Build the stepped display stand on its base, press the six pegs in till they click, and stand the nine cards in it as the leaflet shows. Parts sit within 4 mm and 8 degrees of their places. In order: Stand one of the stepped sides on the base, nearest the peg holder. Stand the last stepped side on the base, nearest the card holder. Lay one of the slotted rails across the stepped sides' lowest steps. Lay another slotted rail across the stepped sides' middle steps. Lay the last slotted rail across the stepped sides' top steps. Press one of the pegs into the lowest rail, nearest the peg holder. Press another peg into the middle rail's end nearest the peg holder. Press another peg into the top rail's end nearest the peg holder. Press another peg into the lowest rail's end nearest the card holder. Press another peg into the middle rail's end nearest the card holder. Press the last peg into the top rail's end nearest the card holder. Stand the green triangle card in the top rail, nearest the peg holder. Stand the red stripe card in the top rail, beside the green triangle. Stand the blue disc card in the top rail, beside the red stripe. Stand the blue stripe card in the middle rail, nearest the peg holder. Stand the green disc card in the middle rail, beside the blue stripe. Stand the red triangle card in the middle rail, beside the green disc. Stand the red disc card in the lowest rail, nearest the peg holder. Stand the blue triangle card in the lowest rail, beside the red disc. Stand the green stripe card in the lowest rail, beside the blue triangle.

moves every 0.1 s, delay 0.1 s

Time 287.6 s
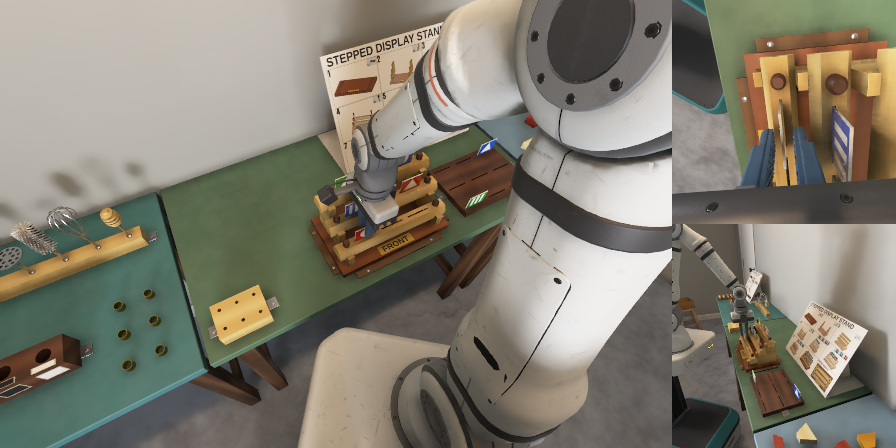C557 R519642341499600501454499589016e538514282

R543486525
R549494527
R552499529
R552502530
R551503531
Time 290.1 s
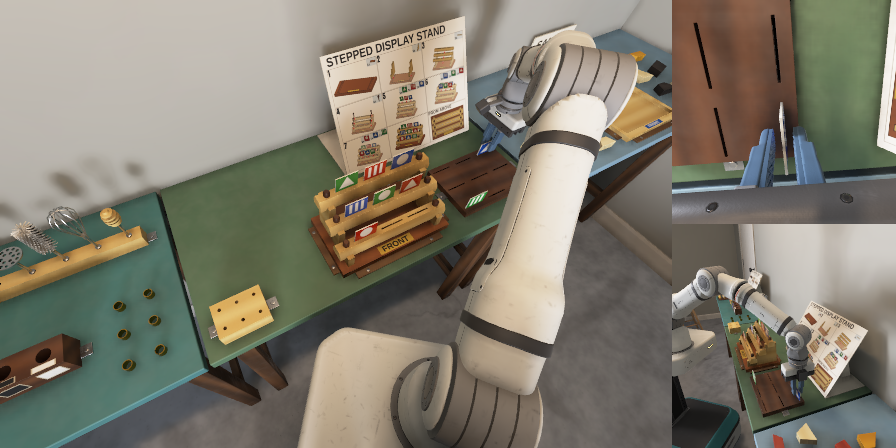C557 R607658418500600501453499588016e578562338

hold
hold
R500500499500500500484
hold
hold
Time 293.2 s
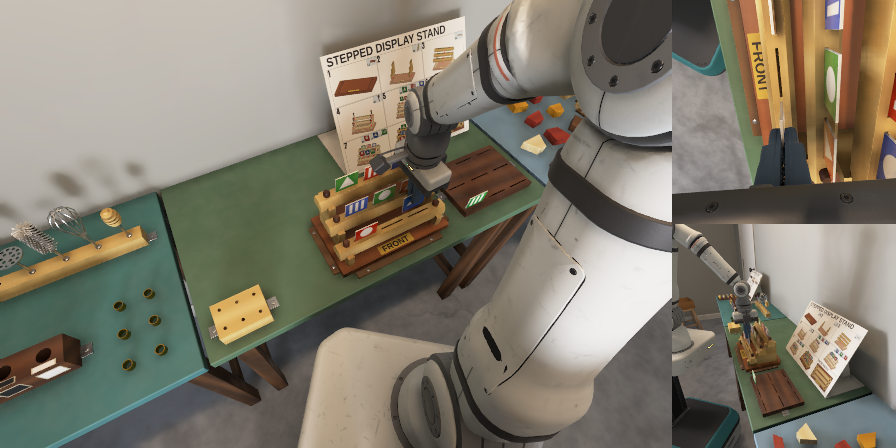C557 R544635354508599506453499589001e544514283

R478514489
R490515495
R498510500
hold
R500500500
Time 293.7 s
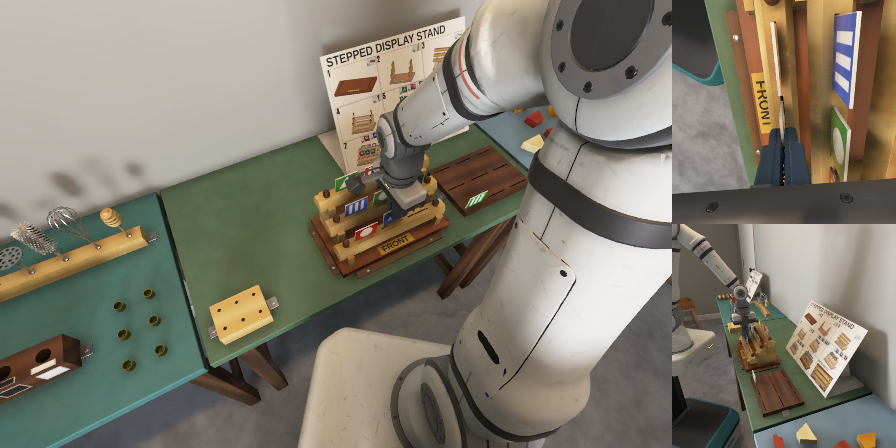C557 R534641348508599506454499589001e541515283

hold
hold
R500502499
R500504499
R499505499
R499504500
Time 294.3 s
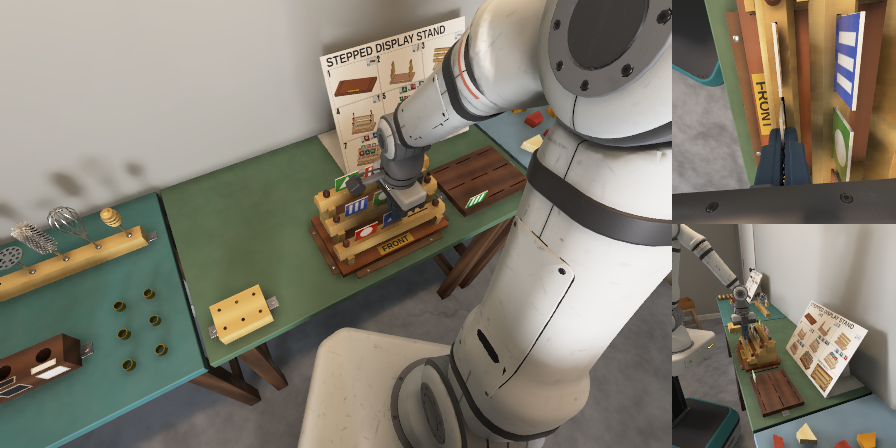C557 R534642348508600506454499589001e541515284

R499502501
R499501502
hold
R499501500
R500501498
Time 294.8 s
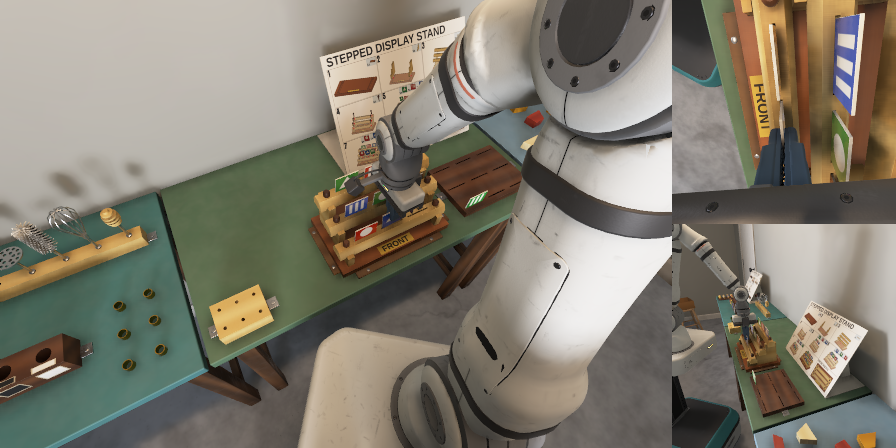C557 R533643349508600505453499589001e541515285

R500503498499500502500
R501504500498500503500
R501505501498500504500
R501506501498500505500
R502505501497500505500
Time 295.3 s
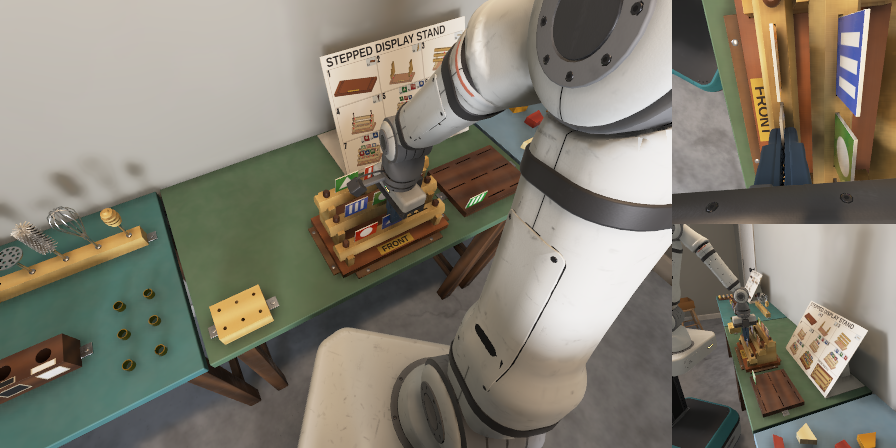C557 R533644348506600504453499589001e541516287

R502504501498500504500
hold
hold
hold
R500500500500500500515
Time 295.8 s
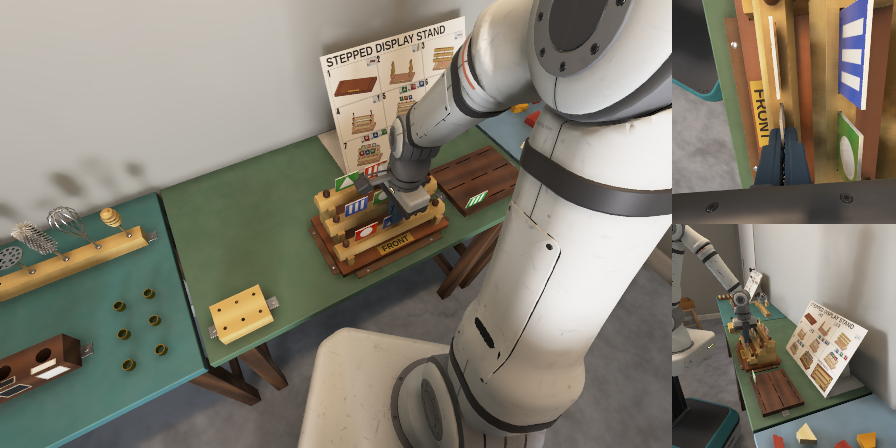C557 R534646349499600501453499588001e542516289

hold
hold
hold
hold
hold
hold
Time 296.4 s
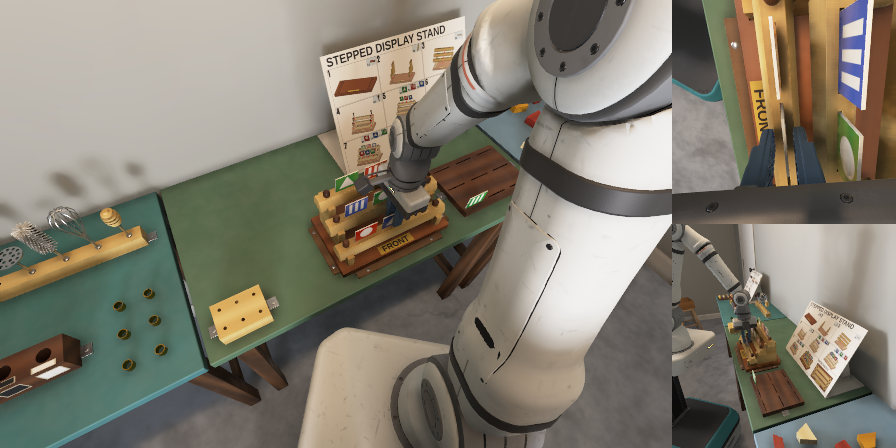C557 R534646349499600501453499588016e542516289

hold
hold
R500490500
R502481501
R513475505
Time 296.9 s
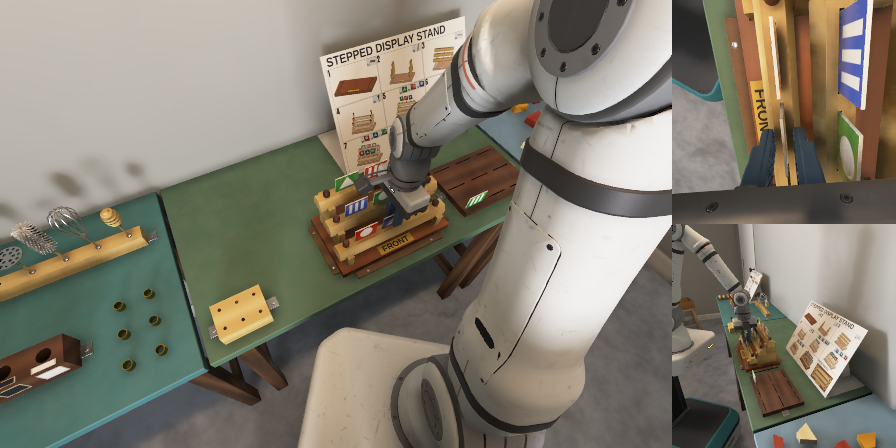C557 R534646349499600501453499588016e542516288

R525477510
R538485516
R545494519
R549501520
R550503520
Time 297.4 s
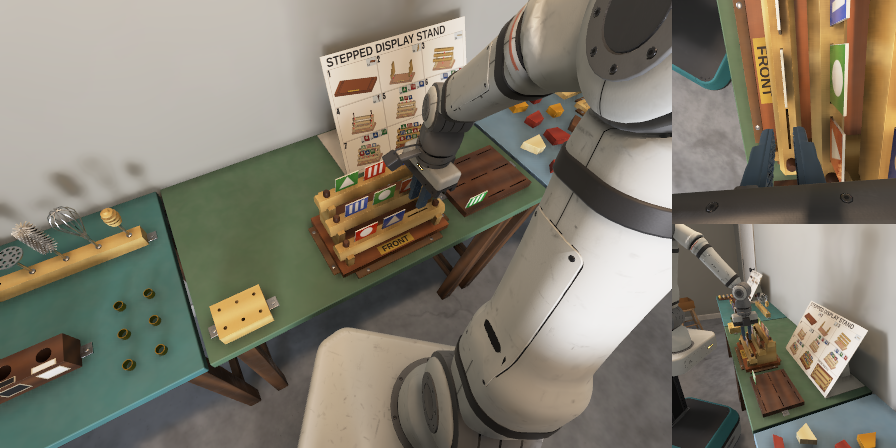C557 R548636355499600501453499588016e547515286

R550504520
R550506521
R549509521
R548513520
R544521518
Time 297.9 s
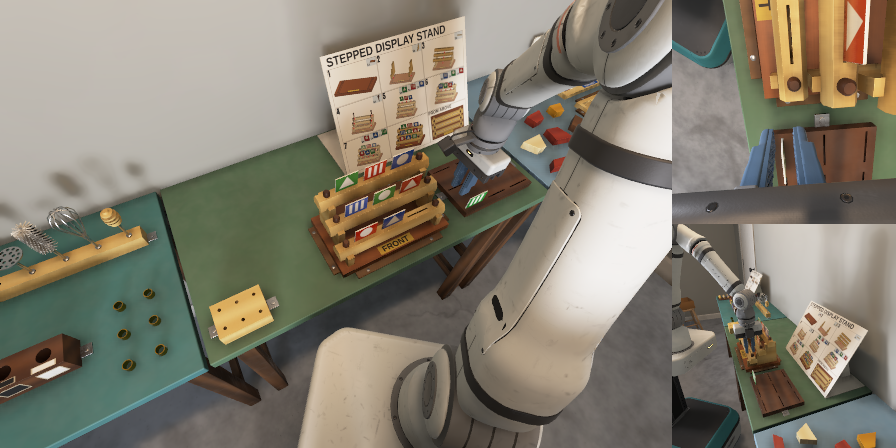C557 R573639365499600501453499589016e556520297

R538529515
R525535510
R512535505
R503529501
R500520500
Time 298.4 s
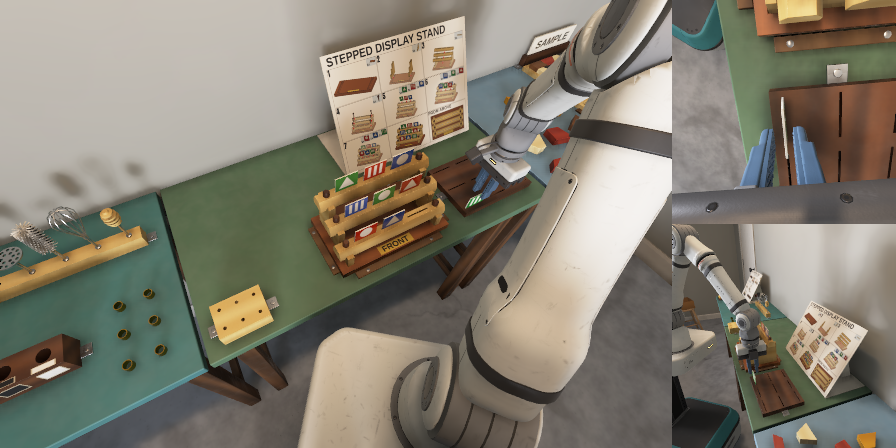C557 R589651372499600501453499588016e566529310

R499510500
hold
R500500500
hold
R500500500500500500484
hold
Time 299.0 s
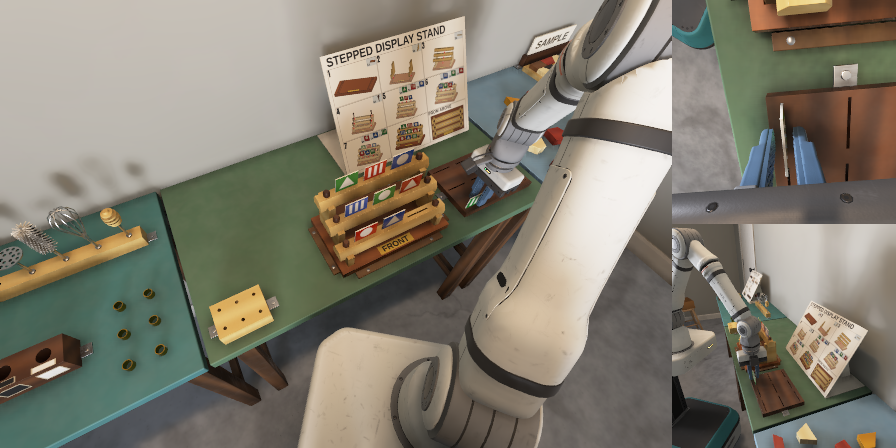C557 R590658372500600501453499588016e568531313

hold
hold
R500498500
R500490500
R499479499
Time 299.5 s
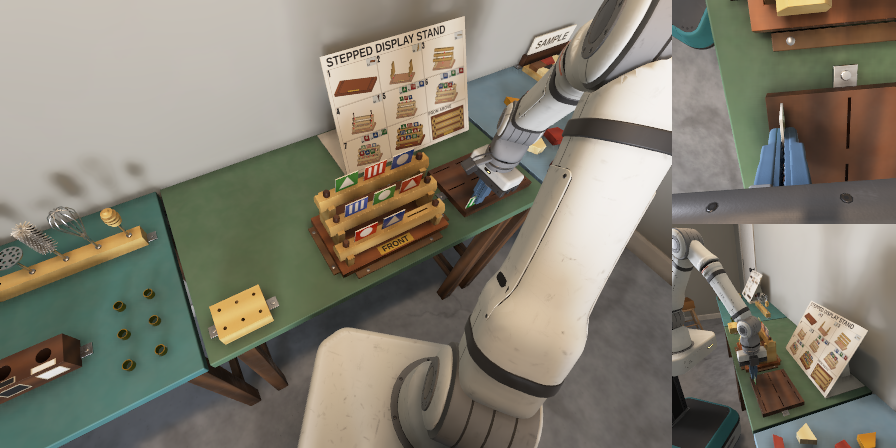C557 R589658372500600501453499588002e568531313

R494465498
R487457495501500499500
R475459491501500497500
R463468486501500497500
R454480483501500497500
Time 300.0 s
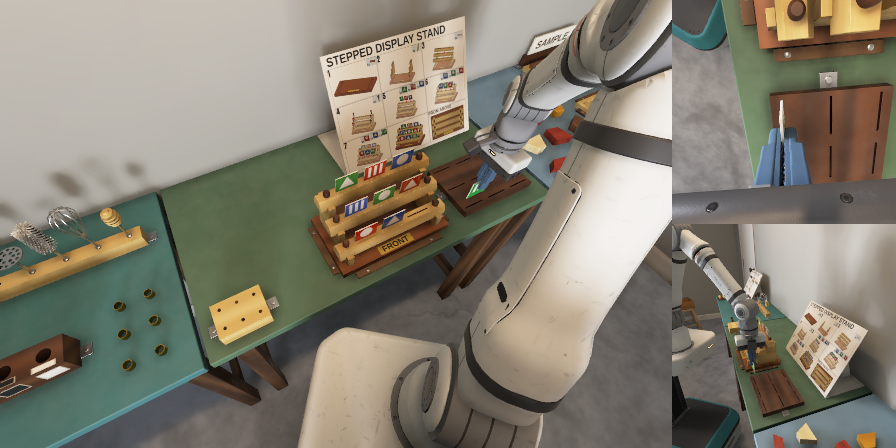C557 R586643371501600502453499588001e561523302

R451488481501500497500
R450494480501500497500
R450497481502500498500
R455503483501500498500
R464508486
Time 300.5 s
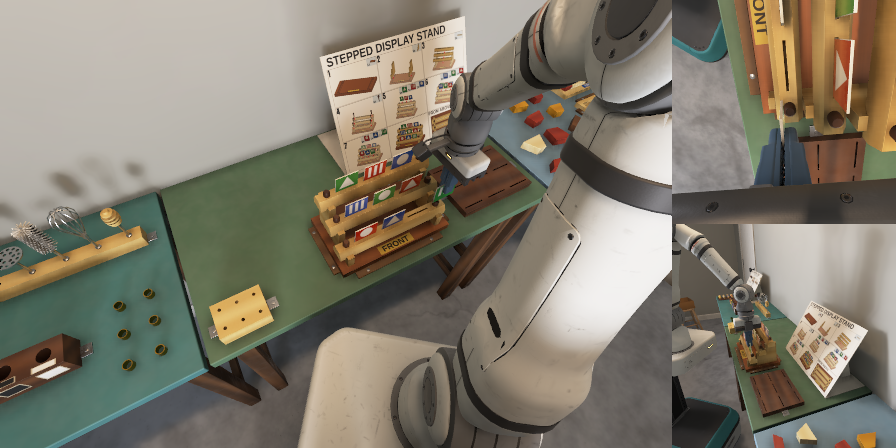C557 R562635361507600504453499588001e549516288

R478514492500500500500
R491515497
R498511499
R500504500500500500500
R500500500
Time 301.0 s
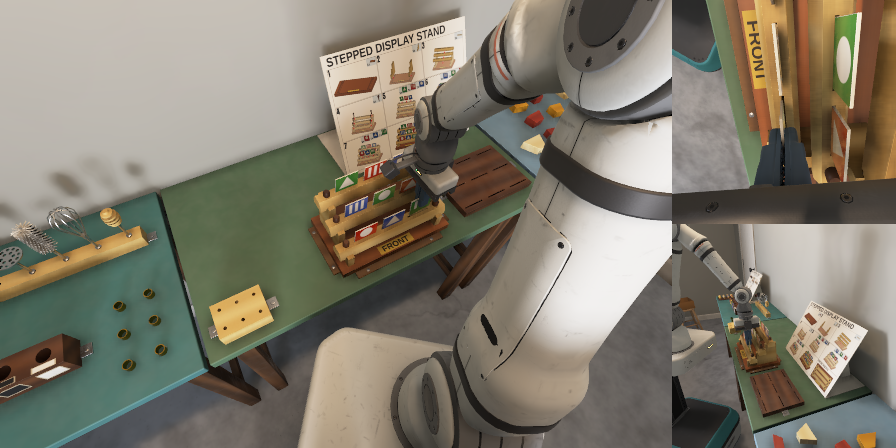C557 R549641356508599505453499588001e546516289

hold
hold
R500502500
R501504499
R501505499
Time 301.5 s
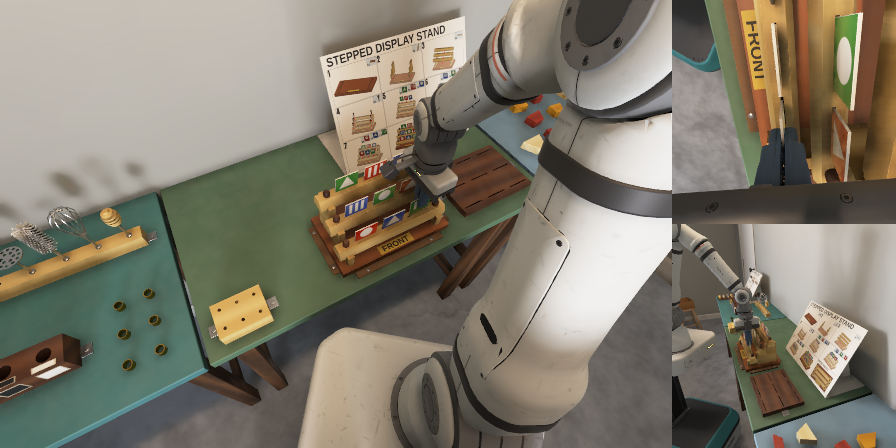C557 R549642357509599505453499588001e545516289

R500503500
R499501502
R498501502
hold
R499501499
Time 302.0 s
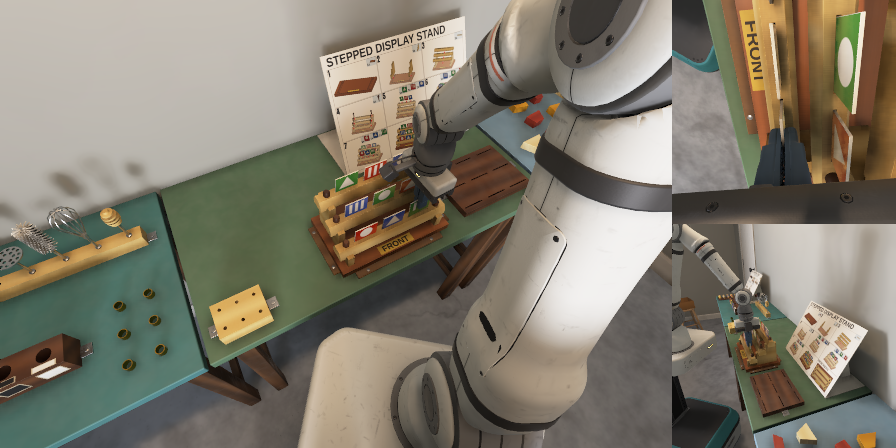C557 R549643357509599505453499588001e545517290

R500501498
R501503499499500502500
R501505500498500504500
R502506501498500505500
R501505501498500504500
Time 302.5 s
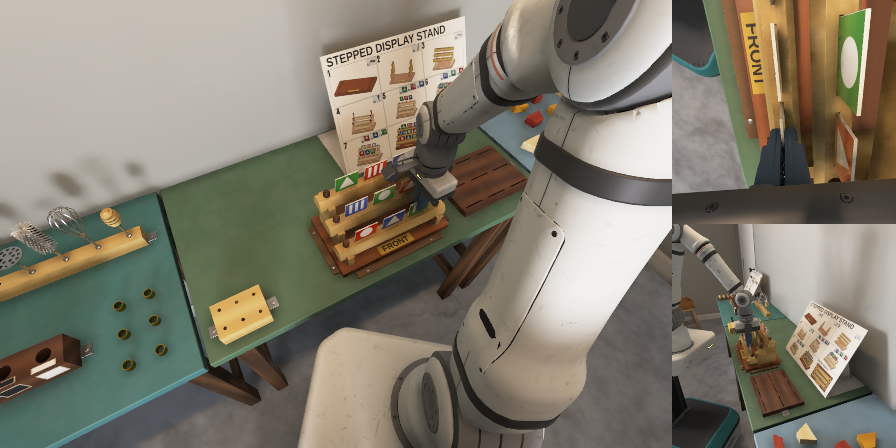C557 R549644356505600504453499588001e546517292

R501505501498500504500
R501504501498500504500
hold
hold
hold
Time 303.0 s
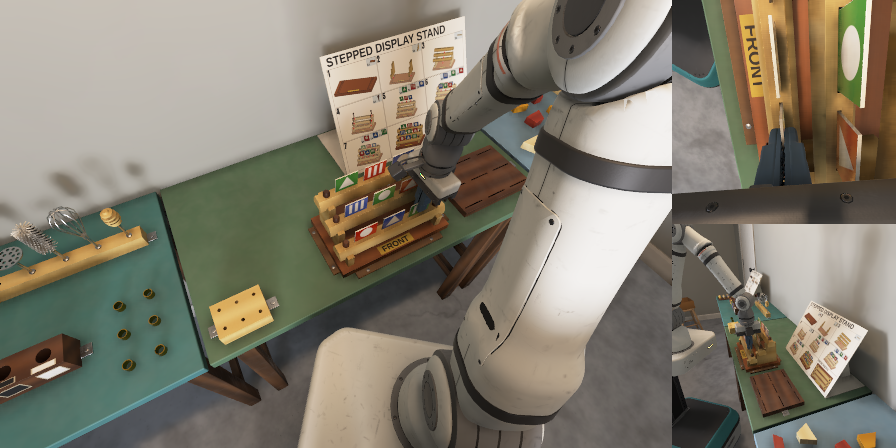C557 R550646357499600501453499588001e548518295

R500500499500500500515
hold
hold
hold
hold
hold
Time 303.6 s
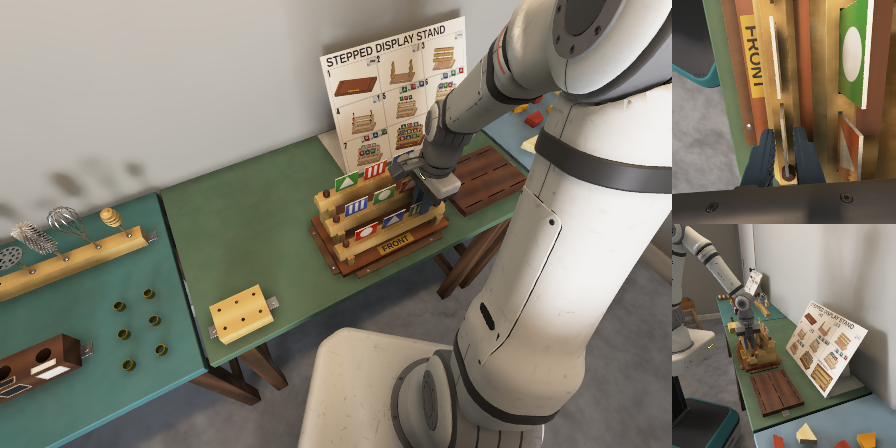C557 R550646357499600501453499588016e548518295

hold
hold
hold
R500491500
R500481500
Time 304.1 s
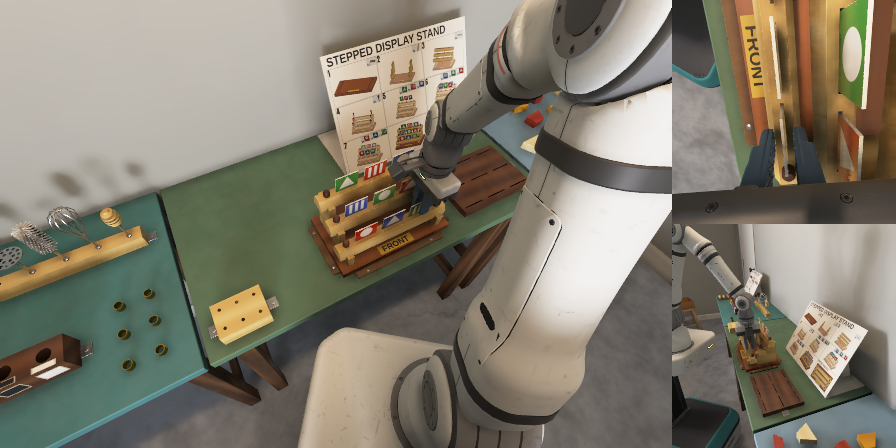C557 R550646357499600501453499588016e548518295

R500468499
R500461499500500500540
R501460498500500500540
R502465496500500500540
R503473495500500500540
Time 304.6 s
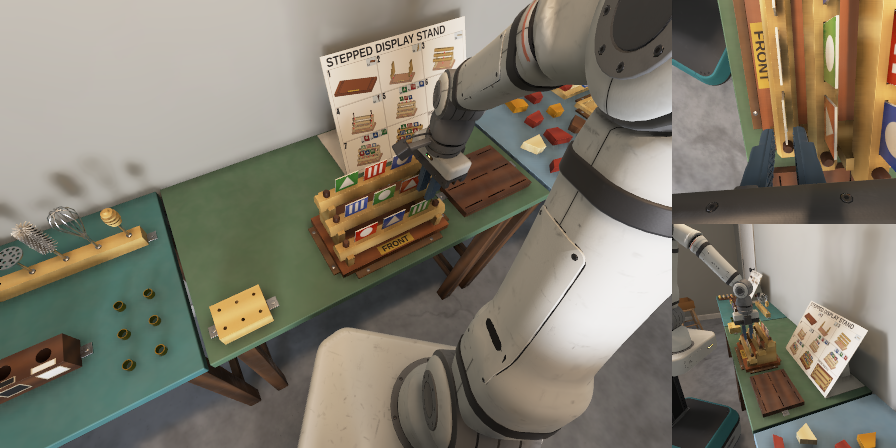C557 R550633356499600501453499588016e547514283

R503482495499500500533
R502491497
hold
hold
hold
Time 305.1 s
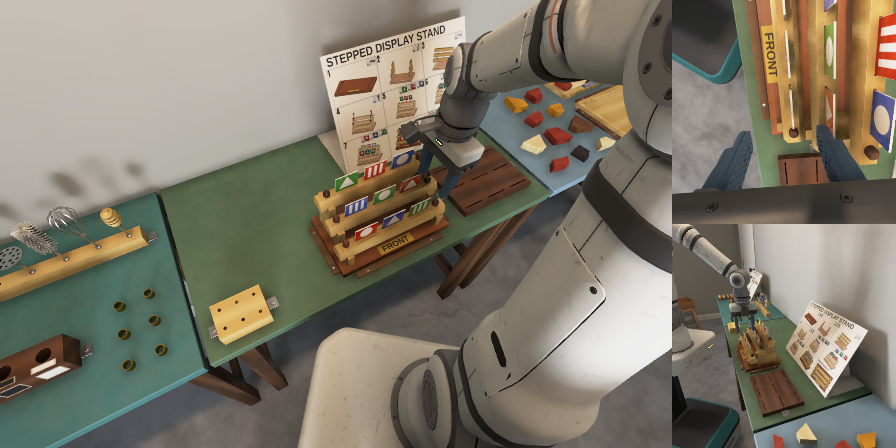C557 R551622354499600500453499588060e547513277

hold
hold
hold
hold
hold
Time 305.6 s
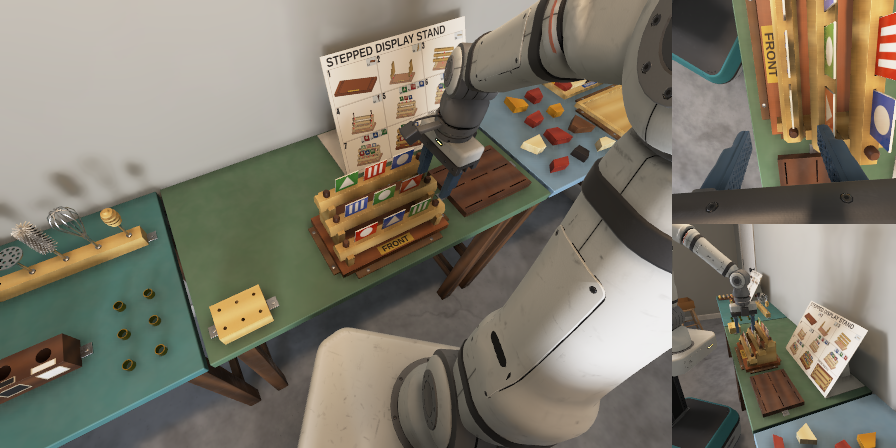C557 R551623354499600500453499588060e547513277

hold
hold
hold
hold
hold
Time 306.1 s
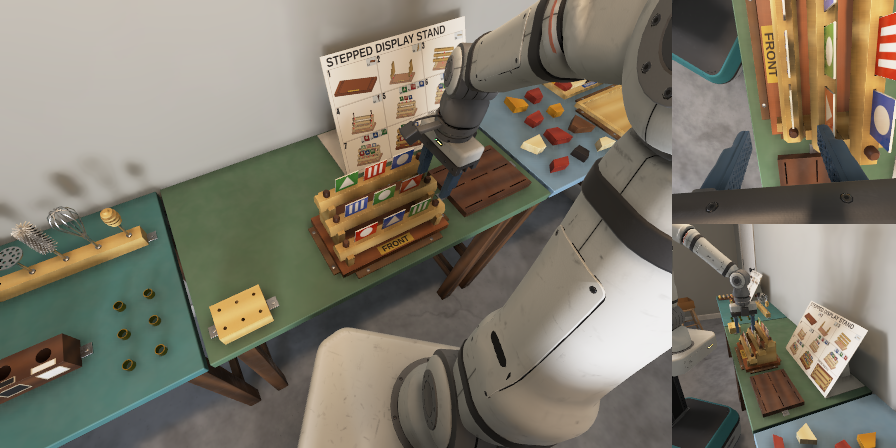C557 R551623354499600500453499588060e547513277

done
